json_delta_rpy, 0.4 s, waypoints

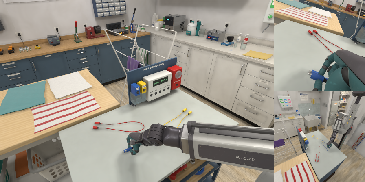R 558 348 45, 5 36 -93, 99 -17 -2, 0, tips 18 36 104, 20 59 104, 7 32 70, -8 28 64, -17 31 55. Base. Camera 87 557 708, 74 -41 -53, -51 -86 -4

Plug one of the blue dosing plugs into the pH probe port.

{"arm": {"position": {"x": 38.8, "y": -50.2, "z": 59.6}, "rotation": {"roll": -0.5, "pitch": 1.4, "yaw": -21.2}, "grip": 0.01, "thumb": {"thumb_x": 2.6, "thumb_y": 18.1, "thumb_z": -13.0}, "index": {"index_x": 2.5, "index_y": -17.6, "index_z": -11.8}, "middle": {"middle_x": -0.1, "middle_y": -0.1, "middle_z": -0.3}, "ring": {"ring_x": -0.2, "ring_y": 0.1, "ring_z": -1.9}, "little": {"little_x": 0.0, "little_y": 0.0, "little_z": 1.2}}, "base": {"forward": 0.1, "left": -0.1, "turn_left": 0.0}}
